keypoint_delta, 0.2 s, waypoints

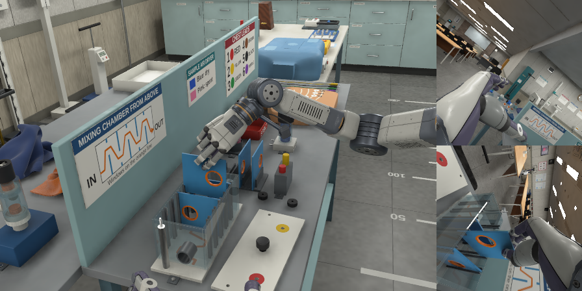R -54 478 866, -66 74 17, -34 -9 -94, 0, tips 16 40 124, 26 52 125, 5 54 125, -10 43 56, -22 41 51. L -31 307 296, -25 3 97, 92 31 23, 96, tips 15 12 123, 21 -106 124, 4 -106 125, -13 -107 122, -28 -104 102. Base. Camera 674, -2 45 89, 100 4 0

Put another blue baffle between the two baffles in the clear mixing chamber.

R495538502505505499505505499t505526488i494485493m501489494r500500500l500500500 L500500500 B500500500
